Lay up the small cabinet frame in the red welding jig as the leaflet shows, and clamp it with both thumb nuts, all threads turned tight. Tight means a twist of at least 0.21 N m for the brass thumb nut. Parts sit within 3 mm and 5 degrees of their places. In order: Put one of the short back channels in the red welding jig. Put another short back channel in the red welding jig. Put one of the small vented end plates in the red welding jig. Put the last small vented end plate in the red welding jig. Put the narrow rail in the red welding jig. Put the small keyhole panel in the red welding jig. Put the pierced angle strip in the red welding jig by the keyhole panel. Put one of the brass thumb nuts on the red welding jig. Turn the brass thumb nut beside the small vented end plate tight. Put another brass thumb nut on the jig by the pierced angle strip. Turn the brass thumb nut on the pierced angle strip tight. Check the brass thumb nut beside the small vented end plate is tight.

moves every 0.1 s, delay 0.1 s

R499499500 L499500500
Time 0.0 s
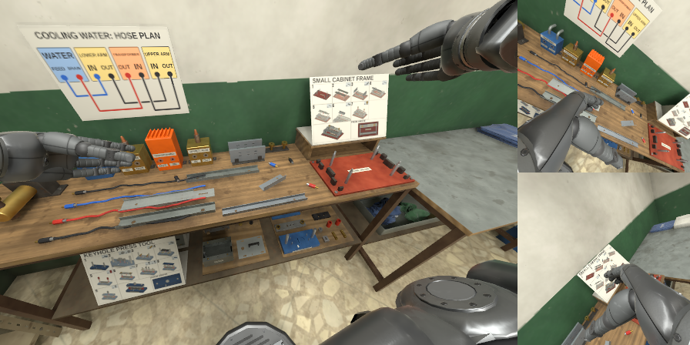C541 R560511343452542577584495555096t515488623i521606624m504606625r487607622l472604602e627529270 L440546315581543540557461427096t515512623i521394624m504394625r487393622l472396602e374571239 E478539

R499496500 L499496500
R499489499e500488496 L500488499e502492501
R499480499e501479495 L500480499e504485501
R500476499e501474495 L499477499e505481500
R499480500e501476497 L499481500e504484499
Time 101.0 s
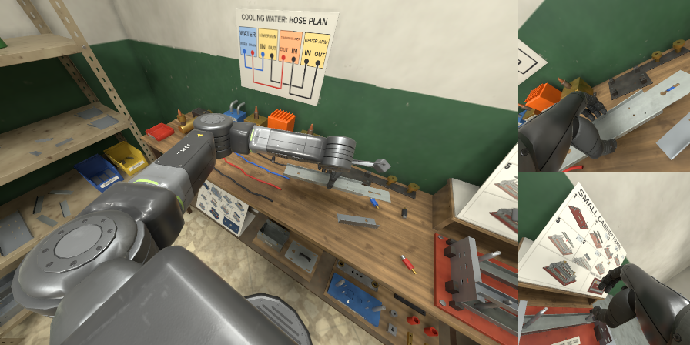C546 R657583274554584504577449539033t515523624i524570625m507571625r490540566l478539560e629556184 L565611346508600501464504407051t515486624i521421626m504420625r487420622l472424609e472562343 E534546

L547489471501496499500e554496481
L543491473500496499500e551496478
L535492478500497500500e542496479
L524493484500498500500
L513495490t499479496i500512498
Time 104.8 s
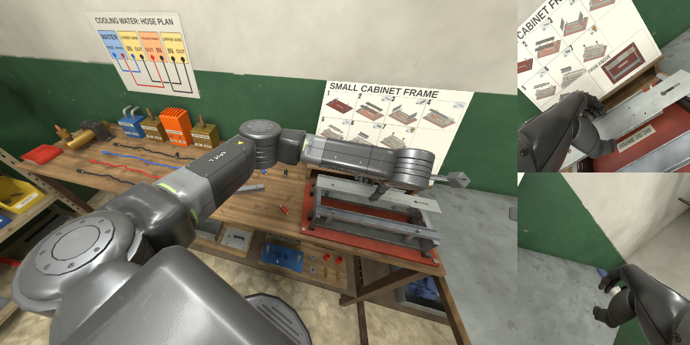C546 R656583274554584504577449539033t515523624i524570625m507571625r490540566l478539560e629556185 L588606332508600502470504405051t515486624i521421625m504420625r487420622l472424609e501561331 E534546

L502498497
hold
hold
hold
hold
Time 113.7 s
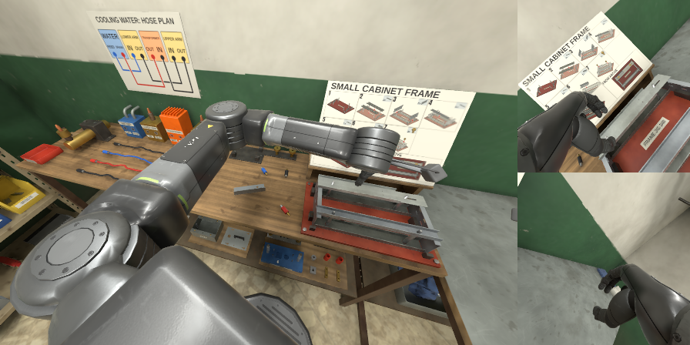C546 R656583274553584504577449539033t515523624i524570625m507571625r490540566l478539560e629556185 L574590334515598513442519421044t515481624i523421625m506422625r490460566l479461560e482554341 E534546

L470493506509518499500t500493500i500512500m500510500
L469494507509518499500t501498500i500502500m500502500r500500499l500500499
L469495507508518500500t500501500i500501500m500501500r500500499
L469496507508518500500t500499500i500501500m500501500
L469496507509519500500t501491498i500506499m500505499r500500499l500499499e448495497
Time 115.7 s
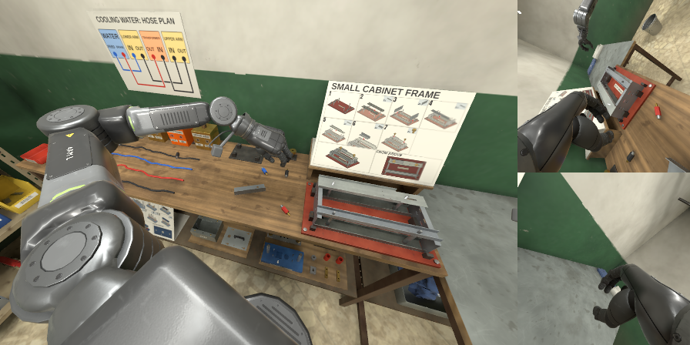C546 R657583274554584504577449539033t515523624i524570625m507571625r490540566l478539560e630556185 L514592351534591525415518549022t515472625i523434625m506434625r490460566l479461560e406550327 E534546

L473511508501521506500
L474514508500521506500
L475515508500520506500e507499506
L477518507499520506500
L479519507498520506500
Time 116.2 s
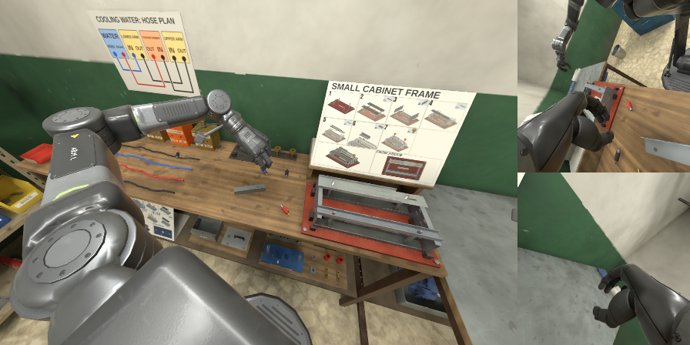C546 R657583274554584504577449539033t515523624i524570625m507571625r490540566l478539560e630556185 L500599354532594514436510576022t515472625i523434625m506434625r490460566l479461560e407551328 E534546

L481521506497520506500
L483522506497520506500
L486525505496520506500
L489526504496519505500
L493526503495518505500
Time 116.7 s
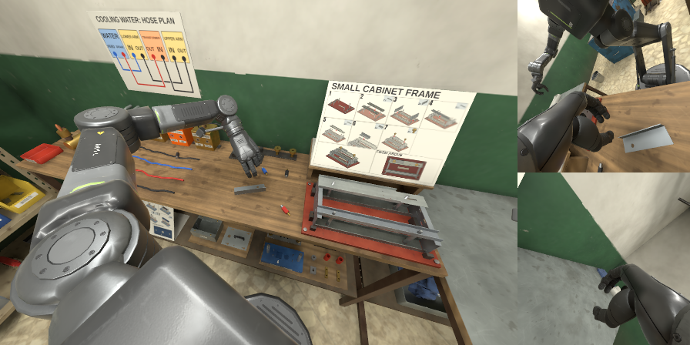C546 R657583274554584504577449539033t515523624i524570625m507571625r490540566l478539560e630556185 L492611357525597498465511593022t515472625i523434625m506434625r490460566l479461560e416553333 E534546

L495524502495517504500e528507513
L498518501497513503500
L499512501498509502500
hold
L500501499
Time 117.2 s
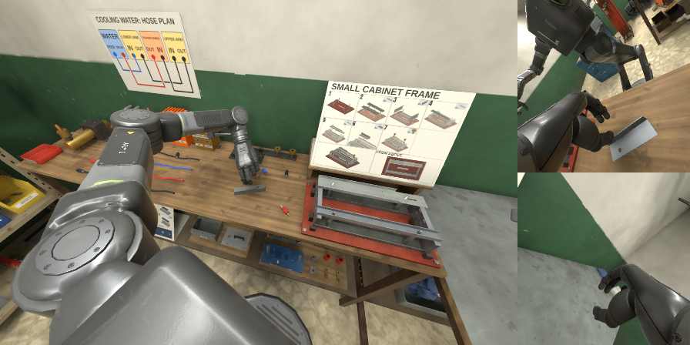C546 R657583274554584504577449539033t515523624i524570625m507571625r490540566l478539560e630557184 L489621357518597487486516598022t515472625i523434625m506434625r490460566l479461560e427557339 E534546

hold
hold
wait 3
L500500500
hold
L500499499
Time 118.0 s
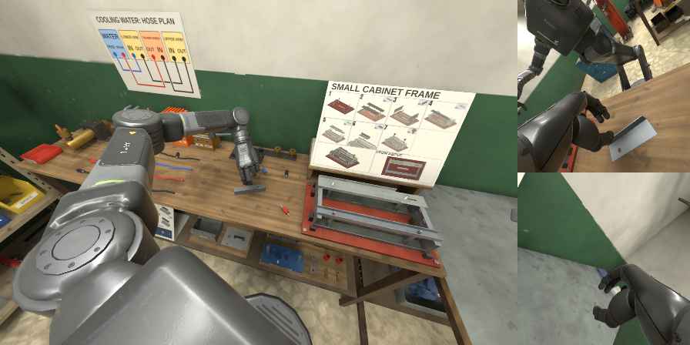C546 R657583274554584504577449539033t515523624i524570625m507571625r490540566l478539560e630557185 L490622358518597487486516598022t515472625i523434625m506434625r490460566l479461560e428558339 E534546

hold
hold
L500505499
L501513498
L502521497
L502525498501501501500
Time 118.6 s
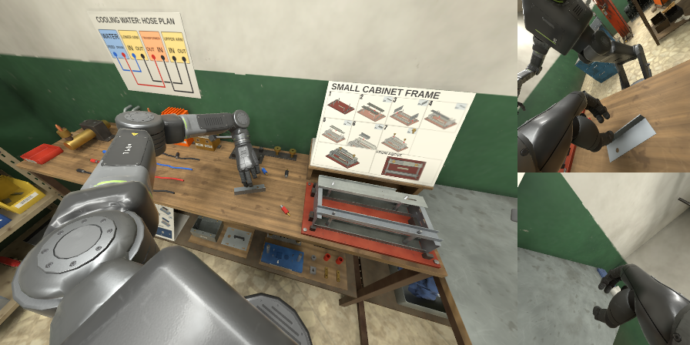C546 R657583274554584504577449539033t515523624i524570625m507571625r490540566l478539560e630557185 L490625357518597487486516598022t515472625i523434625m506434625r490460566l479461559e429559339 E534546

L502523498
L501518498
L501513498
L501510498e504502501
L500506499
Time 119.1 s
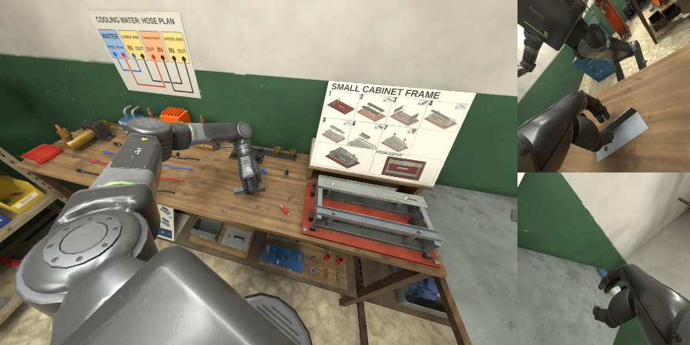C546 R657583274554584504577449539033t515523624i524570625m507571625r490540566l478539560e630557185 L491635356517598487487515598022t515472625i523434625m506434625r490460566l479461559e432563340 E534546

L500501500
hold
hold
Lt500493500i500505500m500505500
hold
Lt500493500i500505500m500505500
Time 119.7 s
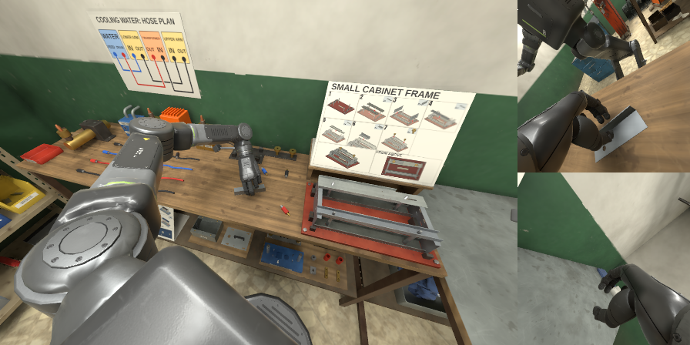C546 R657583274554584504577449539033t515523624i524570625m507571625r490540566l478539560e630557185 L491637356517598487487515598016t515468625i523437625m506437625r490460566l479461559e432564340 E534546

Lt500494500i500505500m500505500
Lt500495500i500505500m500505500
Lt500494500i500505500m500505500
Li500506500m500505500
Lt500497499i500506500m500505500
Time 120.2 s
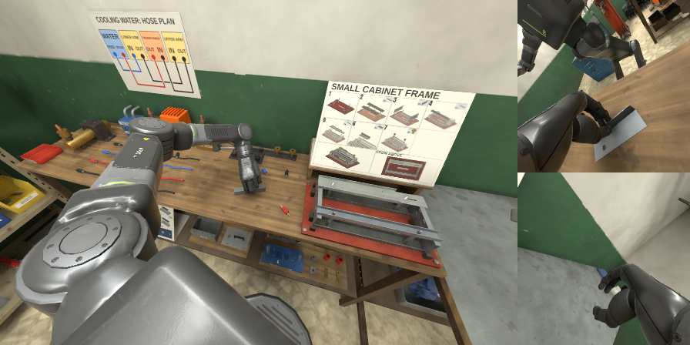C546 R657583274554584504577449539033t515523624i524570625m507571625r490540566l478539560e630557185 L491637356517598487487515598000t515460625i524444626m506445626r490460566l479461560e432563340 E534546

L499495499t500494498i500502499m500502499
L499488499t501488495i499504497m500503497r500500498l500500498
L500480499500496500500t502482493i498506497m499505496r500500497l501500497
L501476499500491500500i498507497m499506496r500500497
L502474499500486499500i498508497m499507497r500500497l501499497
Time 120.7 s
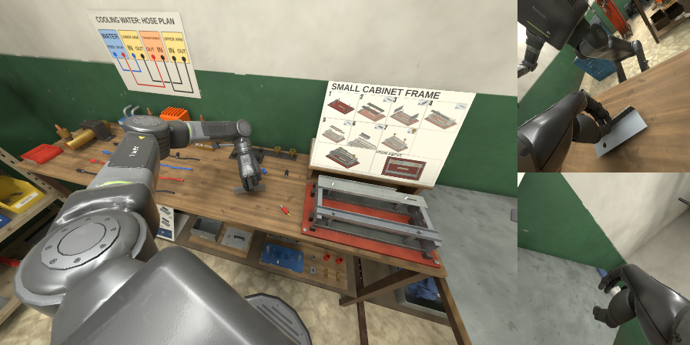C546 R657583274554584504577449539033t515523624i524570625m507571625r490540566l478539560e630557184 L491632356517598488484515598000t516458624i524445626m506446625r490460564l479461557e431562339 E534546

L504472498500482499500m500507497r500500497
L506472498500480500500r500500497l500500498
L509472498500480500500r500500497l500500498e482487493
L512473498500480500500
L515474498500480499500r500499497l500499498
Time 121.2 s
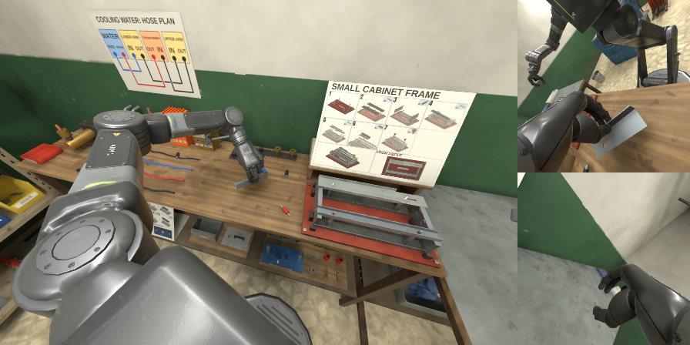C546 R657583274554584504577449539033t515523624i524570625m507571625r490540566l478539560e630556185 L495618356521598494454515587000t515458624i524446625m506446625r490460559l479460554e421557336 E534546

L517477498500480499500
L519478498500480500500
L521480498500480500500r499499499l500499499
L523481498500480499500
L524484498500480499500
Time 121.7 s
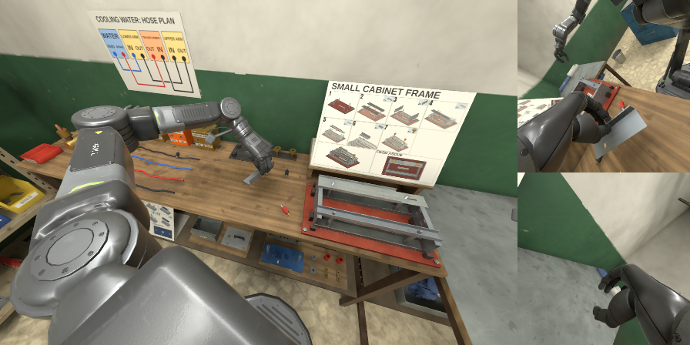C546 R657583274554584504577449539033t515523624i524570625m507571625r490540566l478539560e630556185 L504607356521598502426515566000t515458624i524446625m506446625r490459557l478459552e415553333 E534546

L525485498500480500500r500498499
L526486497500479500500e501489501
L526488497500479500500
L526489498500480499500
L527491498500480500500
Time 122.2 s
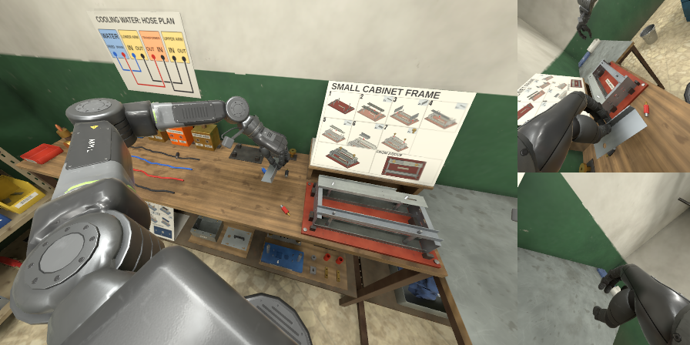C546 R657583274554584504577449539033t515523624i524570625m507571625r490540566l478539560e630556185 L517601355519598509408515536000t515458624i524446625m506446625r490457556l478458551e415549333 E534546

L528492498501480500500
L528492497501479500500
L528493497500479500500
L528494498500480499500
L528495498500480499500
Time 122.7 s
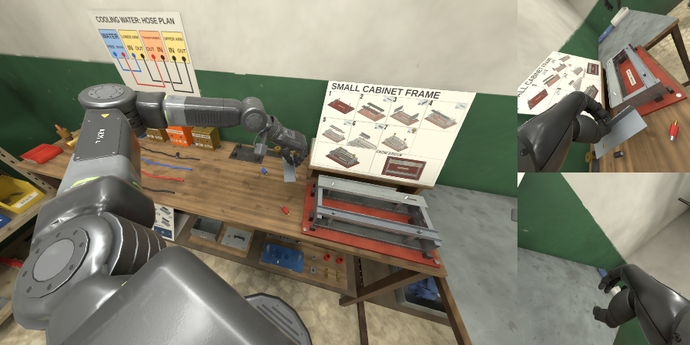C546 R657583274554584504577449539033t515523624i524570625m507571625r490540566l478539560e630557185 L531598355514598515401514502000t515458624i524446625m506446625r490457556l478458551e423543337 E534546

L528496498500479500500
L529497498500479500500
L529498498501479499500
L529498499501479499500e540496508
L529498498500479499500
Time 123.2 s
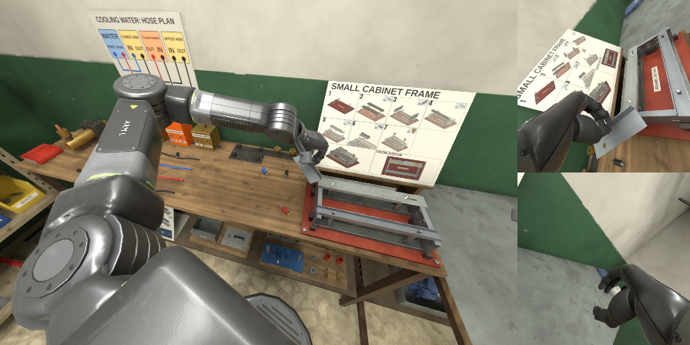C546 R657583274554584504577449539033t515523624i524570625m507571625r490540566l478539560e630557185 L546597354509598520407515468000t515458624i524446625m506446625r490457556l478458551e439540342 E534546

L528500498500479500500
L528502498500479500500
L528503498501480500500
L528503498501480500500
L527505498500480500500
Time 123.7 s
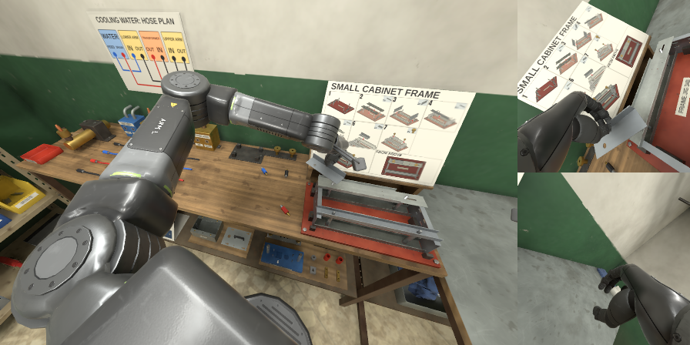C546 R657583274554584504577449539033t515523624i524570625m507571625r490540566l478539560e629557185 L560598354501598522424515437000t515458624i524446625m506446625r490457556l478458551e461540344 E534546

L527506498500480500500e548502491
L526508499501480500500e550504487
L525510499501479500500e548506485
L522513499500480500500
L518515500500482500500
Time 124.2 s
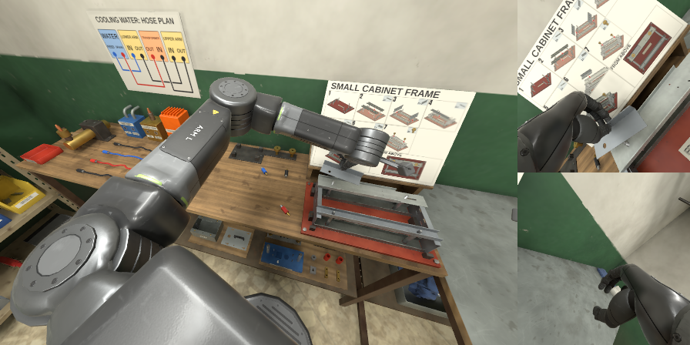C546 R656583274553584504577449538033t515523624i524570625m507571625r490540566l478539560e629556185 L574602353493598521451515414000t515458624i524446625m506446625r490457556l478458551e486542339 E534546

L513515499501485500500t502485494i498509496
L506511499501489499500
L501507499501493499500
hold
hold
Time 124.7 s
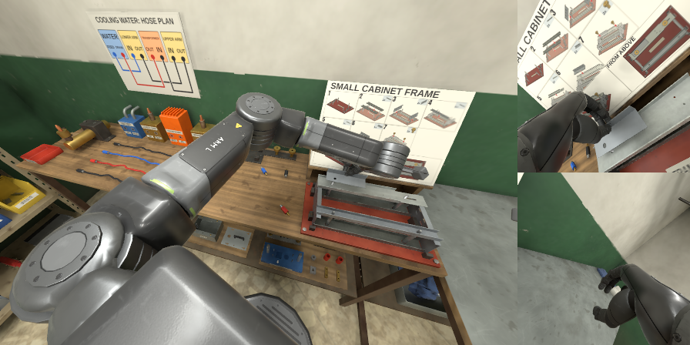C546 R656583274553584504577449539033t515523624i524570625m507571625r490540566l478539560e629556185 L579609353489597520470516406000t515458624i524446625m506446625r490457556l478458551e499548333 E534546

hold
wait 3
L498498501
hold
hold
hold
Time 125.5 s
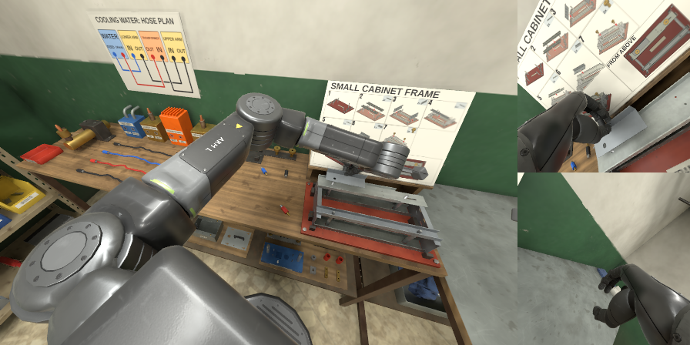C546 R656583274553584504577449539033t515523624i524570625m507571625r490540566l478539560e629556185 L579609353489597520470516406000t515458624i524446625m506446625r490457556l478458551e499548333 E534546

L498499500498499501500
L498499500495499502500
L498499500493498503500
L498499501492498503500
L498499501492498503500
L499501501492499502500
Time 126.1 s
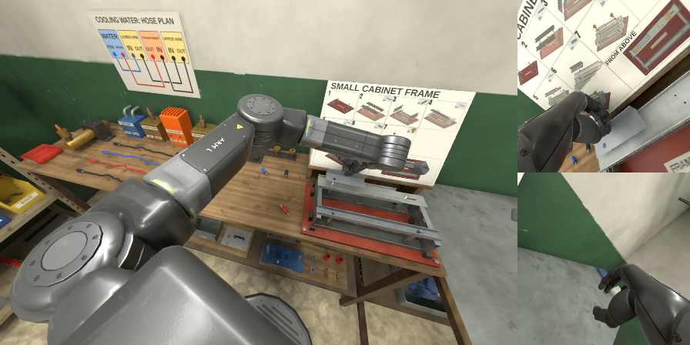C546 R656583274553584504577449539033t515523624i524570625m507571625r490540566l478539560e629556185 L578609353485598511472507404000t515458624i524446625m506446625r490457556l478458551e500548333 E534546

L499504500495499501500
L498508500
L498510499
L498509499
L499508500
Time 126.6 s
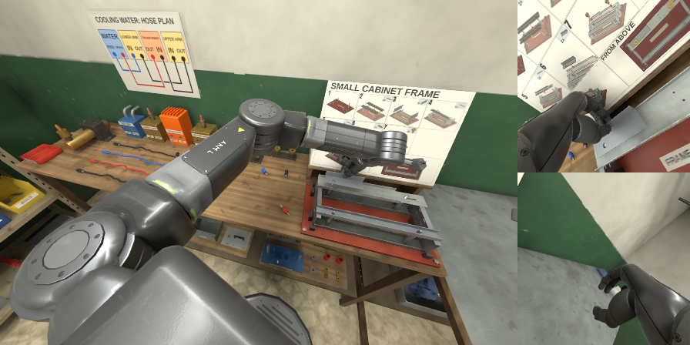C546 R656583274553584504577449539033t515523624i524570625m507571625r490540566l478539560e629556185 L578612353483598504473499404000t515458624i524446625m506446625r490457556l478458551e500551332 E534546

L499507500
hold
hold
hold
hold
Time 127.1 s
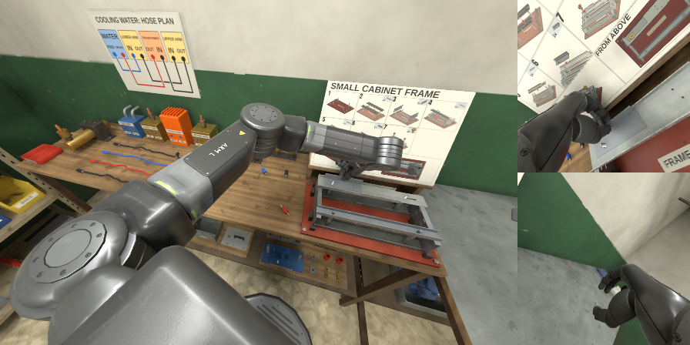C546 R656583274553584504577449539033t515523624i524570625m507571625r490540566l478539560e629556185 L578615353483598504473499404000t516459624i524446625m507446625r490457556l478458551e501552332 E534546

Lt502492497i499504498m500504498
Lt501500500i500501500m500501500
Lt500501500i500499500m500499500
Lt500501500i500498500m500498500
Lt500502500i500498500m500497500
Lt500502500i500497500m500497500
Lt500506500i500495500m500495500r500502504l500501501
Li500496500m500497500r500501503l501502505
Lr500502507l500501504
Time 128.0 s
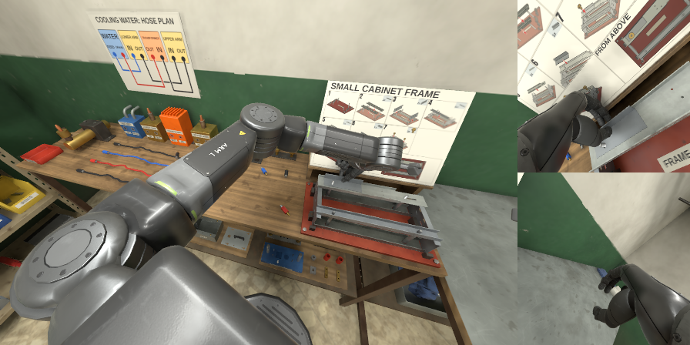C546 R656583274553584504577449539033t515523624i524570625m507571625r490540566l478539560e629556185 L578616353483598504473499404009t515464625i524441625m507440625r490458558l478459552e501553332 E534546

Lr500500504l500501502
Lr500500503l500500502
Lr500500502
L499494500r500500502e502494499
L499487500r500500502l500500502
L495479497501502499500
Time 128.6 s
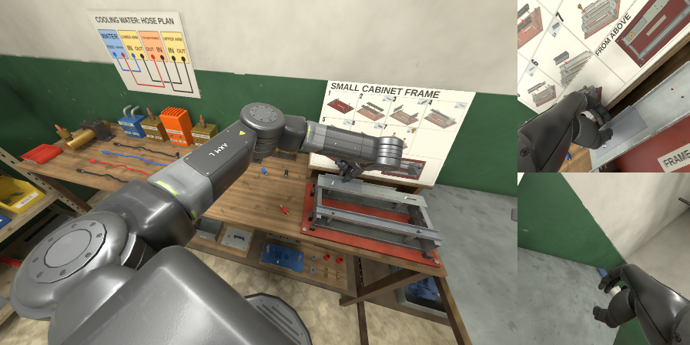C546 R656583274553584504577449539033t515523624i524570625m507571625r490540566l478539560e629556185 L578615353483598504473499404012t515466625i524439625m507439625r490459564l478460557e501552332 E534546

L489475492502506498500r500501501
L479475492504511496500r500501501l501500501
L470477496506515495500
L463481504507517495500
L461486511507517495500l500501501e442489518
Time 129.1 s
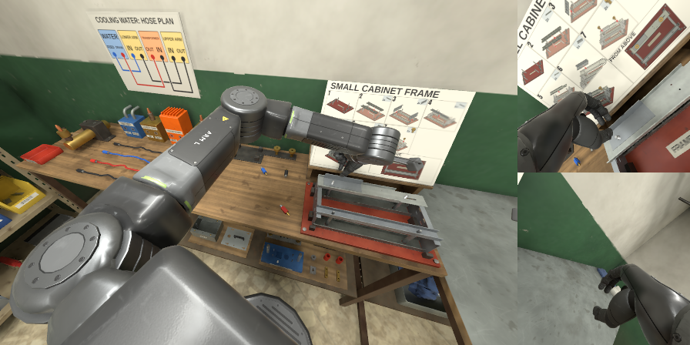C546 R656583274553584504577449539033t515523624i524570625m507571625r490540566l478539560e629556185 L571604351489599511461506408012t515466625i524439625m507439625r490460566l479460559e489545338 E534546

L460490517507517496500e441491514
L461494522507517497500e440497510
L461495526507518497500e440501505
L461500529508518499500e441503501
L461501533508518500500
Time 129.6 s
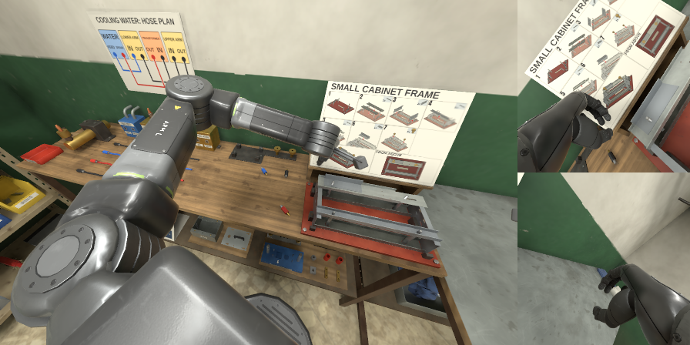C546 R657583274553584504577449539033t515523624i524570625m507571625r490540566l478539560e629556185 L553600361501597526436520426012t515466625i524439625m507439625r490460566l478461560e459542344 E534546

L462502536507517501500
L463504539507517503500
L465507541506517505500e465498491
L467510543505518507500e476491492
L470511544504517509500
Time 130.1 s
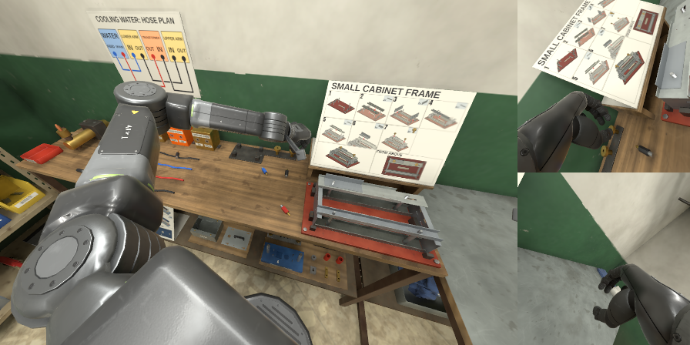C546 R657583274554584504577449539033t515523624i524570625m507571625r490540566l478539560e630556185 L535602379507593536416525452012t515467625i524439625m507439625r490460566l478461560e435543341 E534546

L475513542503516510500
L482511538501513509500
L486511534501511508500
L491514534501511509500e515516506
L495519535500512510500
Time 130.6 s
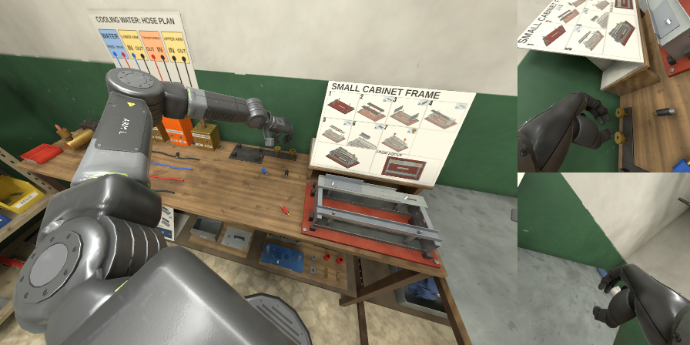C546 R657583274554584504577449539033t515523624i524570625m507571625r490540566l478539560e630557184 L524608400502592538404512475012t515467625i524439625m507439625r490460566l478461560e436538341 E534546

L499520530498512508500
L503515520499509506500
L503508510500505503500
L502502503
hold
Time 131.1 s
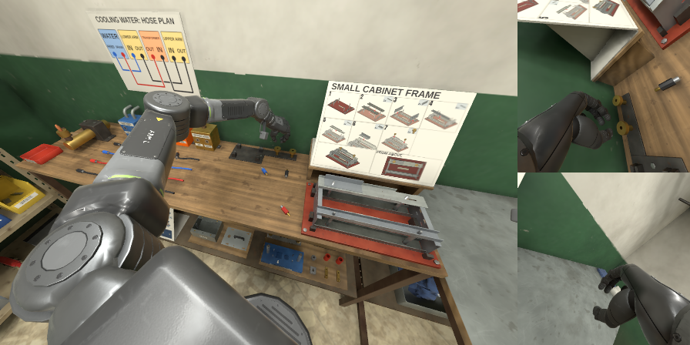C546 R657583274554584504577449539033t515523624i524570625m507571625r490540566l478539560e630557184 L523617413497593537400500491012t515467625i524439625m507439625r490460566l478461560e446550344 E534546

hold
hold
hold
L500499499
hold
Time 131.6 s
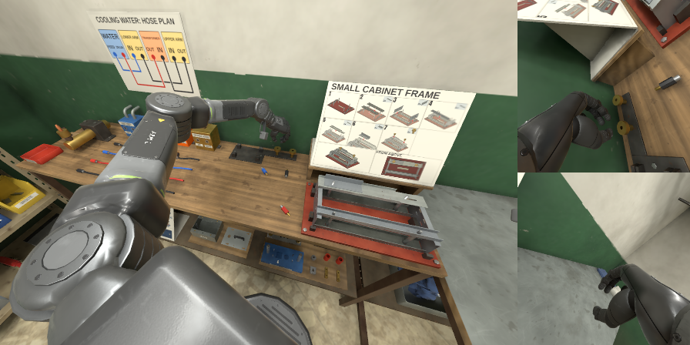C546 R657583274554584504577449539033t515523624i524570625m507571625r490540566l478539560e630557184 L523617413497593537400500491012t515467625i524439625m507439625r490460566l478461560e447551344 E534546

L500499498
hold
hold
Lt500501500
L500504501t500506500i500494500m500494500
L499510502t500512500i500489500m500488500
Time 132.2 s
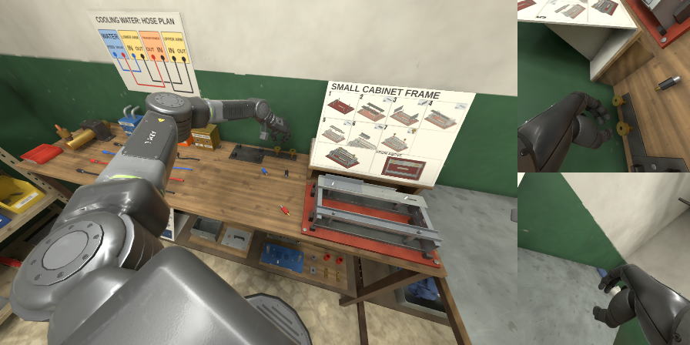C546 R657583274554584504577449539033t515523624i524570625m507571625r490540566l478539560e630557184 L524617413497593537400500491013t515467625i524439625m507439625r490460566l478461560e447551344 E534546

L499514502t500514500i500486500m500486500
L499515503
L500515503500501500500
L500515503
L500511502t500501500
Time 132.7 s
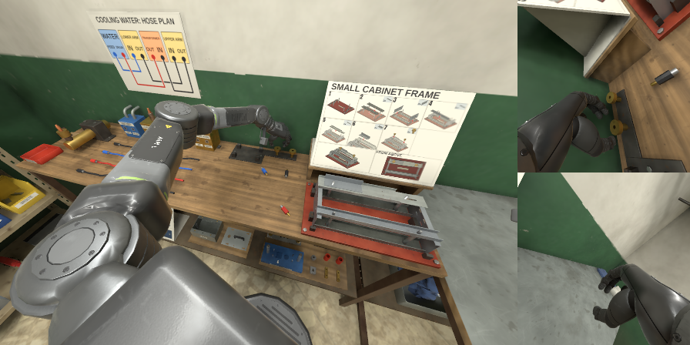C546 R657583274554584504577449539033t515523624i524570625m507571625r490540566l478539560e630557184 L524625415497593537400500492043t515482625i524424625m507424625r490460566l478461560e449556344 E534546

L499508501
L499505501
L499505501
L499505500
L499505500
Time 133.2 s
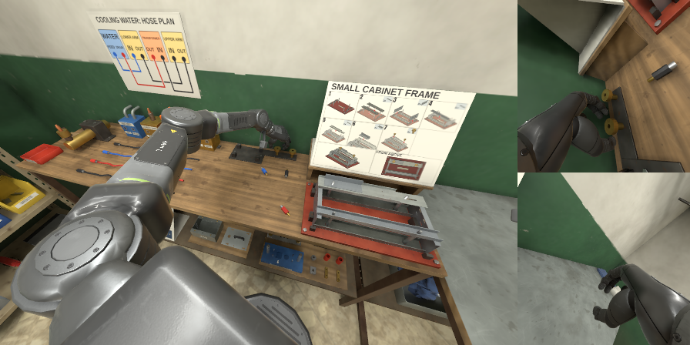C546 R657583274554584504577449539033t515523624i524570625m507571625r490540566l478539560e630557184 L523629416497593537400500492044t515482625i524424625m507424625r490460566l478461560e451560344 E534546

L499504500
L500503500
L500502500
hold
hold
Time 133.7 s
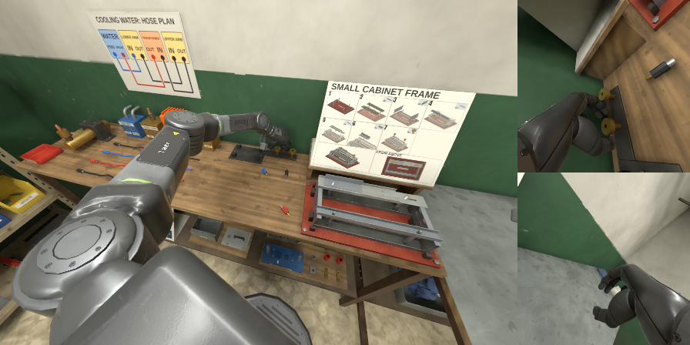C546 R657583274554584504577449539033t515523624i524570625m507571625r490540566l478539560e630557184 L524632416497593537400500492044t515482625i524424625m507424625r490460566l478461560e452561344 E534546

hold
hold
hold
L498498499
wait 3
Lt500497500i500503500m500503500
Lt500494500i500505500m500505500
Lm500505500
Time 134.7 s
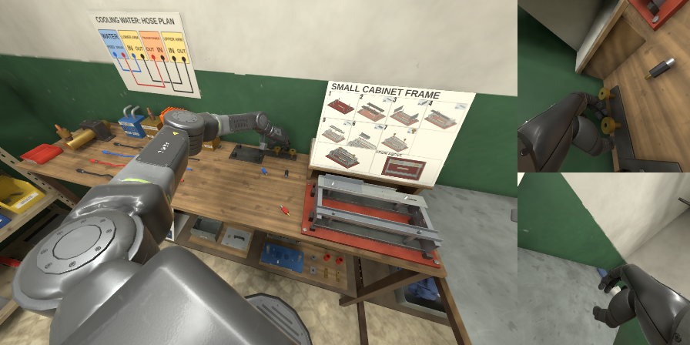C546 R657583274554584504577449539033t515523624i524570625m507571625r490540566l478539560e630557184 L523631416497593537400500492040t515481625i524426625m507426625r490460566l478461560e452561344 E534546

Lt500495500i500505500m500505500
Lt500496500i500505500m500505500
Lt500496500i500505500m500505500
Lt500495500i499505500m500505500
Lt500496499i499501500m500502500
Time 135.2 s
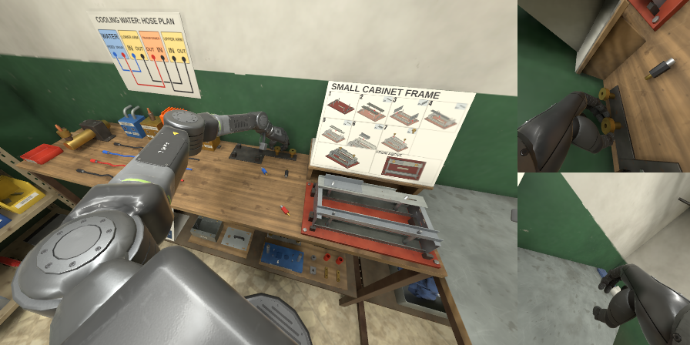C546 R657583274554584504577449539033t515523624i524570625m507571625r490540566l478539560e630557184 L523631416497593537400500492027t515475625i524433625m507433626r490460566l478461560e452561344 E534546

Lt501487497i499505499m499505498r500500498l501499498
L499499500t502480493i499508497m499508496r500500497
L499497500t501479493i499510497m499510496r500500497l501500497
L500491499t501479494i498512497m500511496r500500497l500500497
L500483499r500500497e498485501
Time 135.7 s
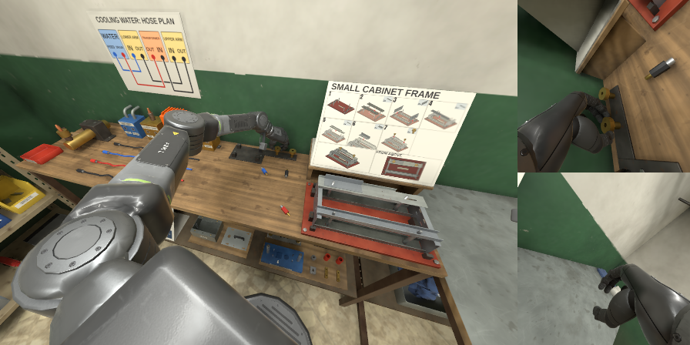C546 R657583274554584504577449539033t515523624i524570625m507571625r490540566l478539560e630557184 L523631416497593537400500492024t516472624i524433625m506433625r490460563l479461557e452561344 E534546

L498475497r500500497l500500498e493481501
L497469493r500500497l501499498
L497463483500501500500
L498458475t501478493r500499497l500499498
L503456466500502500500
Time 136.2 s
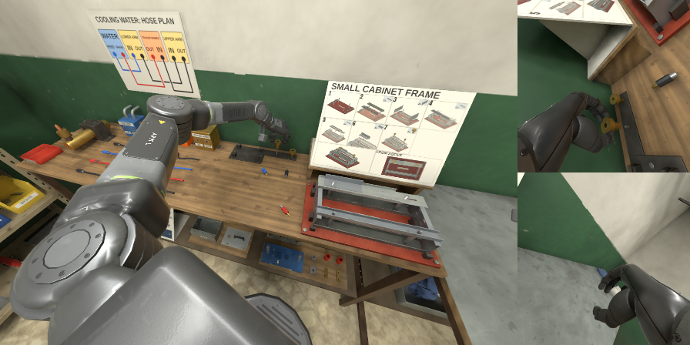C546 R657583274554584504577449539033t515523624i524570625m507571625r490540566l478539560e630556184 L523617412497593537400500493024t516473624i523434626m506434625r490460559l479460554e447552344 E534546

L509460460e483467494
L515467456500502501500r499499499l500499498e490469494
L520473454500502501500e496474495
L524480453499502500500e502478496
L527481452499502500500t501479493r500498499
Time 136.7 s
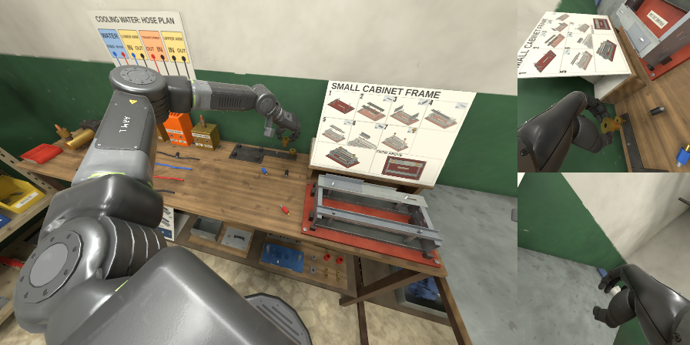C546 R657583274553584504577449539033t515523624i524570625m507571625r490540566l478539560e630557184 L529600392498592538400499496024t515473624i523434626m506434625r490458557l478458551e439537341 E534546

L528486452
L530488452500502500500
L532492453e524486500
L534493454499502500500e528484499
L535496454499502500500
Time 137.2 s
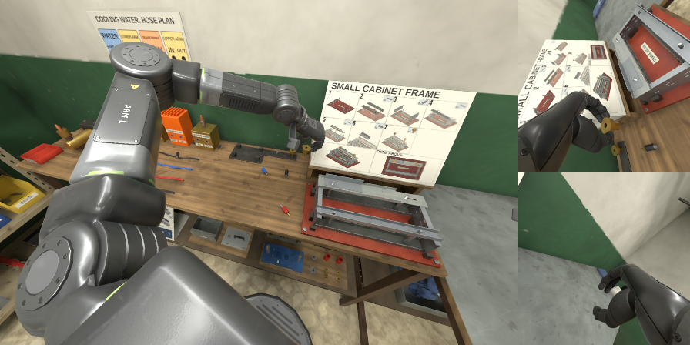C546 R657583274554584504577449539033t515523624i524570625m507571625r490540566l478539560e630557185 L545595368499593538400499499024t515473624i523433626m506434625r490457556l478458551e446527340 E534546

L535498455500502500500
L536499456500502499500
L537500457500502499500e541494496
L537502458500502500500
L539502459500502500500t500479494
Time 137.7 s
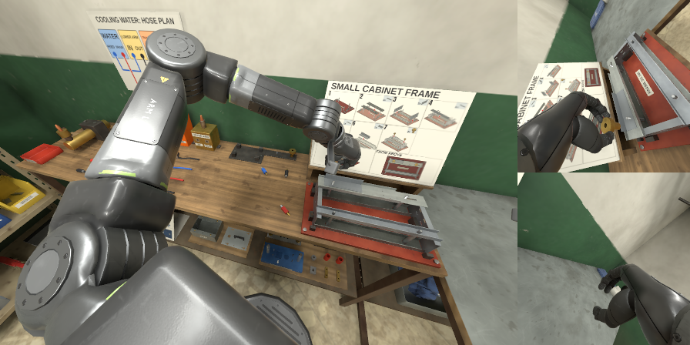C546 R657583274554584504577449539033t515523624i524570625m507571625r490540566l478539560e630557185 L564595346501593537400499503024t515473624i523433626m506434625r490457556l478458551e463523340 E534546

L540504460
L541505462500502499500e549504487
L542507465e548504484
L544506468500502499500
L543508473500502500500
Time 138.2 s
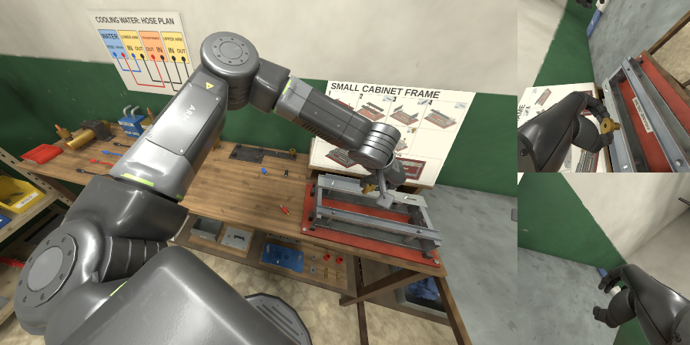C546 R656583274553584504577449539033t515523624i524570625m507571625r490540566l478539560e629556185 L585598327501593537400499505024t514473624i523434626m506434625r490457556l478458551e487524334 E534546

L541508480500502500500
L532506489
L521503496500501499500
L509501500
hold
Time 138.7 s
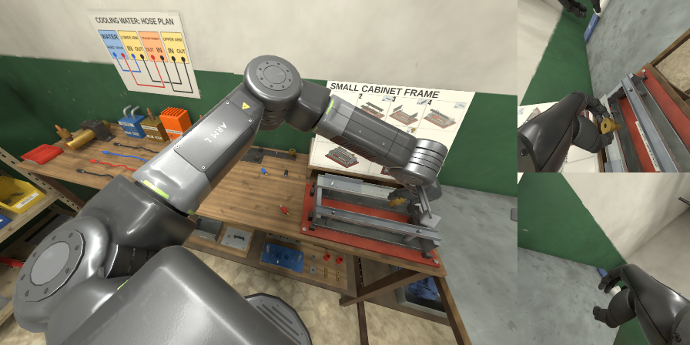C546 R656583274553584504577449539033t515523624i524570625m507571625r490540566l478539560e629556185 L602602320502593537400499508024t514473624i523434626m506434625r490457556l478458551e504530327 E534546

hold
hold
hold
B501498502
B504490508
B509480517
